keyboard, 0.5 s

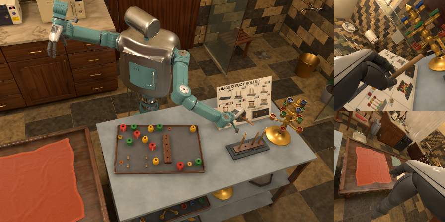R -526 966 1266, 0 100 0, -35 0 -94, 96, tips 15 -12 123, 21 106 124, 4 106 125. L 550 1291 1121, 45 82 35, -53 56 -64, 7, tips 14 -35 124, 24 -56 125, 6 -57 125. Base. Camera 2281, 5 75 66, 100 -7 0

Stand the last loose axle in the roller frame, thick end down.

L> d32 r28 s31 i26 e22 j4 x7
